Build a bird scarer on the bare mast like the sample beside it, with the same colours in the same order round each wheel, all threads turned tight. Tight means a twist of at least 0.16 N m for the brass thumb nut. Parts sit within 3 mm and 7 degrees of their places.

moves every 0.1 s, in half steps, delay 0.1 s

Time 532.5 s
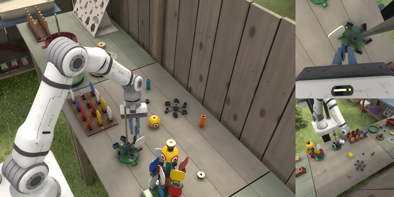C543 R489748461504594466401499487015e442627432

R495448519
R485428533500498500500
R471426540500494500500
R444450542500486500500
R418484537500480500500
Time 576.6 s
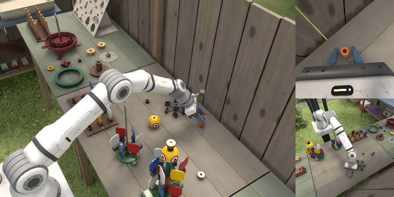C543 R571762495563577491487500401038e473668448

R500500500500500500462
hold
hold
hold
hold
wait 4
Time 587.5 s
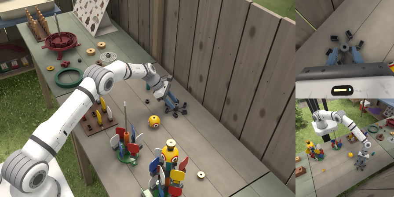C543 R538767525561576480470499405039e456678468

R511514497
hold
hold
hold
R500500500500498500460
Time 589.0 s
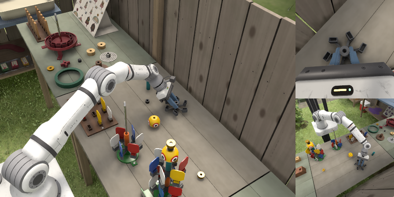C543 R541765523562576481471500404024e457677467

R478394472500504500500
R470396462500506500500
R465404452500508500500
R458412444498508500500
R452418438498510500500
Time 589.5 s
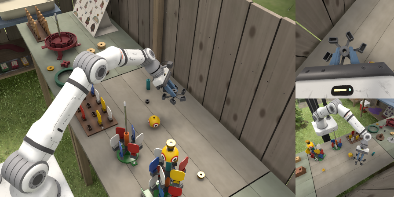C543 R535739515561576479467500406024e451655458

R450420436500510502500
R451422434500510502500
R449424432500510500500
R449424433500510500500
R449422433498510501500
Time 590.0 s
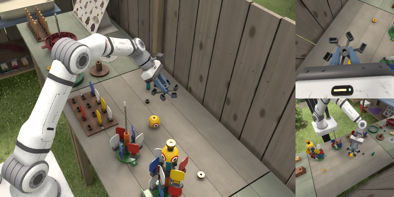C543 R522717498559576474460500409024e440633444

R451422434498510501500
R449424432500510500500
R445426431500512500500
R441430430500512500500
R439438429498514500500
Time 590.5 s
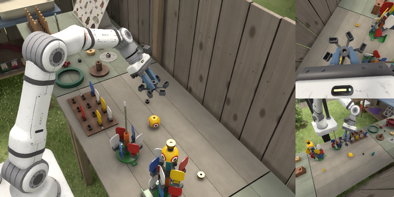C543 R510699482557576469453500412024e427618426

R436444426498514501500
R430450425500514502500
R429456422500516500500
R434472428500516500500
R441492438500512502500
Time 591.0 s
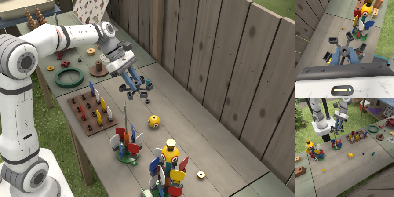C543 R491683461553576462441500419024e414610407

R461520459498508501500
R480538481498506500500
R495532497
hold
R499502498
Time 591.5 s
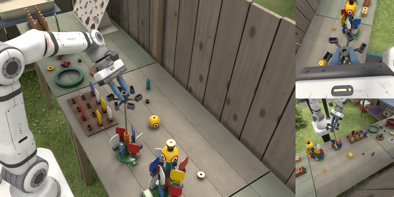C543 R482686451550576458436499423024e410609400

hold
hold
R502504500502498500500
R500510500
R500518500
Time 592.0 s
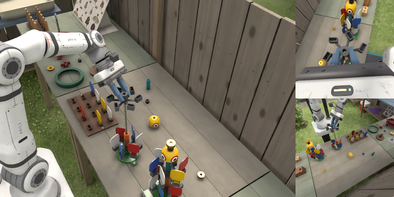C543 R482687451550576458436499423024e409609400

R500524500
R500536500
R500550500
R500570500
R500586500
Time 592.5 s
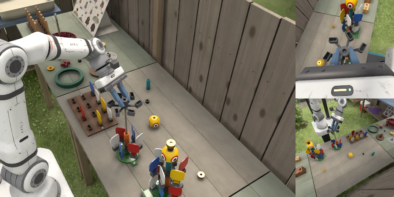C543 R482694451550576459436500423024e411609403

R500592500
R500594500
R500592500
R500590500
R498574500
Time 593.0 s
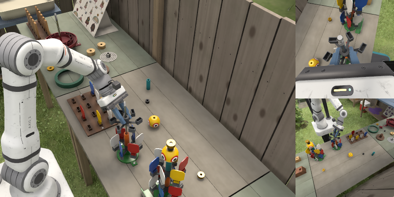C543 R482720451550576459436500423024e418613415

R500556500
R500536500
R500524500
hold
hold
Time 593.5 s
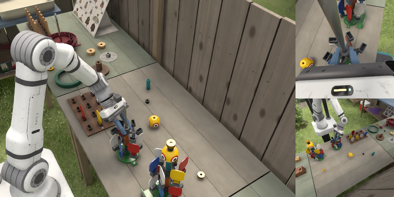C543 R482734451550576459436500423024e423617424

hold
hold
R500500500500500500514
hold
hold
hold
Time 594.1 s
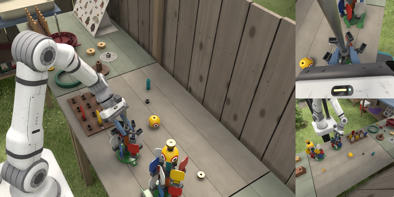C543 R482734451550576459437500423027e423617424

hold
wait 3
R485478511
R469458523
R451444539503502503500
R441446553506506508494
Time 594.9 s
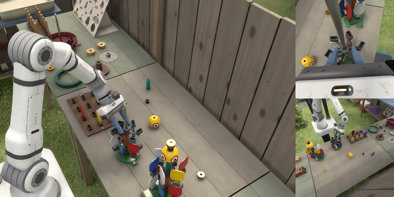C543 R479730453550576459437500423038e421615422

R441474562513510516500
R443510562519514521492
R449532562525516525500
R452540558527518525496
R455540557527518525500
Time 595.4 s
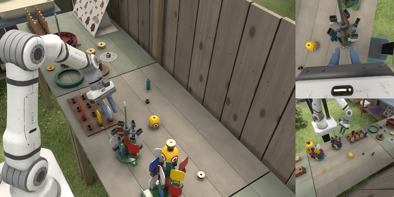C543 R465726467537586465431500428028e417615423

R457538557527516523496
R459532558528516521500
R459532558528516521495
R459542556528516521500
R462554552528516521500
